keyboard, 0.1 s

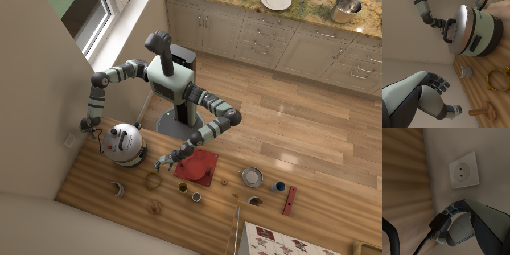R -663 1399 555, 18 93 32, -97 21 -8, 36, tips 12 15 104, 19 64 105, 4 63 105, -8 35 47. L -152 1243 266, -20 85 -49, 98 16 -12, 44, tips 13 -10 104, 18 -67 105, 3 -67 105, -10 -68 102. Base. Camera 1527, 0 93 38, 100 0 0

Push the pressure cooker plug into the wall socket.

R> d1 r16 k2 q3 j2 x15 L> x1
